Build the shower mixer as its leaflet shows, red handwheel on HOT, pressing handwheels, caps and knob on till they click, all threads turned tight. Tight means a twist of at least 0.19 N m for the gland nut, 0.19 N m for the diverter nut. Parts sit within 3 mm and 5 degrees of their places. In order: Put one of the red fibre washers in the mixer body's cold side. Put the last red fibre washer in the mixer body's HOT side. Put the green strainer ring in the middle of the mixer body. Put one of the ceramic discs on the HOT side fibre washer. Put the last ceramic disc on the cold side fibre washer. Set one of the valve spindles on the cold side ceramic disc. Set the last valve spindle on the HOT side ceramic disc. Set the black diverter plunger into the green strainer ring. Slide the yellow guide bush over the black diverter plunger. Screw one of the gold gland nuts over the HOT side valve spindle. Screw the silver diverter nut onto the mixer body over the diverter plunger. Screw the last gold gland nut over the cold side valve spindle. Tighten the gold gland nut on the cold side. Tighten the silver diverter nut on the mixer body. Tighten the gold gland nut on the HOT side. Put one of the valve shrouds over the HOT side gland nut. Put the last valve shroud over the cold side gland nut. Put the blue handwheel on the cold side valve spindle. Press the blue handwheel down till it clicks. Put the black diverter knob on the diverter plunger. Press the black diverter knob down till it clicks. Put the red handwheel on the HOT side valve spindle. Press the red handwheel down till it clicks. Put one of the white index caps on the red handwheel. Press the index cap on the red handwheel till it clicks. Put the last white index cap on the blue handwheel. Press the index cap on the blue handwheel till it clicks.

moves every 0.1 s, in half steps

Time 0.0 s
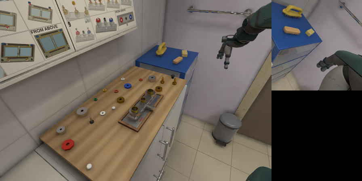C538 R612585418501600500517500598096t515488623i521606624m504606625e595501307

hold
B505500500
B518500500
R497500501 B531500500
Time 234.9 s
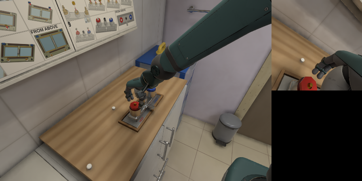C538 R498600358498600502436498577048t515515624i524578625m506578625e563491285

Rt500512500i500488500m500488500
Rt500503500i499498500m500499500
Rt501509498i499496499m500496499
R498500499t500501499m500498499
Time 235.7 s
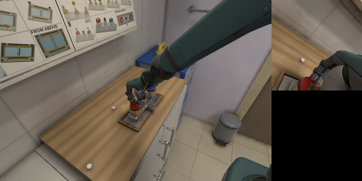C538 R498600358498600502436498577009t516537621i523560624m506561623e563491285

Rt499492503i501505502m500504502
R500506500m500503501
R501514498
R501520498i500501500
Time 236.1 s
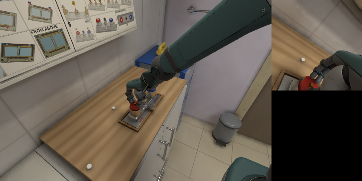C538 R498601358498600502436497577020t515530624i524565626m506565625e563491286

R502524497t500498500
R503532495i500501500
R503536495
R503538495t500497501
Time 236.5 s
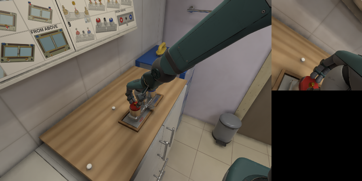C538 R498601358497600503436496577020t515530623i524565625m506566625e562491286

R502536497t500498501
R502528497t501505499i500497499m500497499
R501516498t501511497i499494498m500494498
R500500500t501511497
R497484501t501509498m500497499
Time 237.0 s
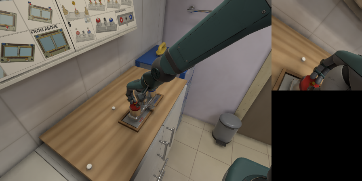C538 R498602357498600502436498577010t516537621i523562624m506561623e563491286

R496472502t500501500i500500501m500501500
R500472500t499488503i501506502m500506502
R500484500
hold
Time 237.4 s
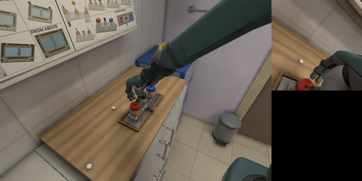C538 R498597358498600502436498577018t515531623i523564625m506565624e564491284

Rt500496501
Ri500501500
R498500499t500496500i500504500m500503500
R490504489500496500500t500497500
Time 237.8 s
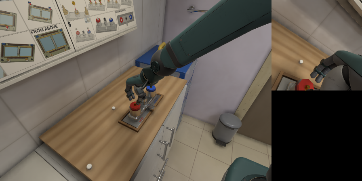C538 R498597358498600502436498577025t515527624i524567625m506567625e565491284

R476508479500492500500
R456516460500486500500
R442522445500480500500
R434526431500478500500
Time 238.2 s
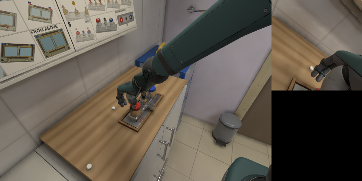C538 R489600349499600502428498569030t515525624i524570625m506569625e562491284

R432526423500476500500
R432528415500474500500
R434528412500474500500
R438528408499476502500
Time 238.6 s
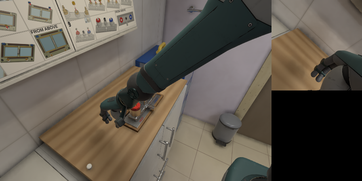C538 R476606333498600502416498555030t515525624i524570625m506569625e556492284

R442528405499476502500
R446528403499474502500
R449528402500474500500
R456526405500476500500
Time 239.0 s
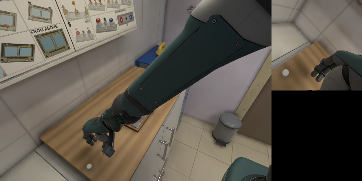C538 R466612314498600502408498539030t515525624i524570625m506569625e550494282

R463522413499480502500
R475516432499486502500
R484512453498490499500
R490506473
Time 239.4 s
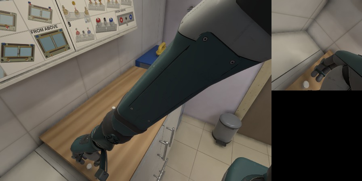C538 R462614303498600501405498530030t515525624i524570625m506569625e545495280

R495502488500498500500
R498500496
hold
R498502499
R494516503
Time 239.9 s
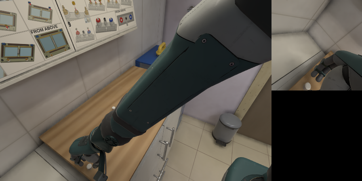C538 R461615302498600501404498529030t515525624i524570625m506569625e545495280

R487532506
R490538506
R496532502
R500518500
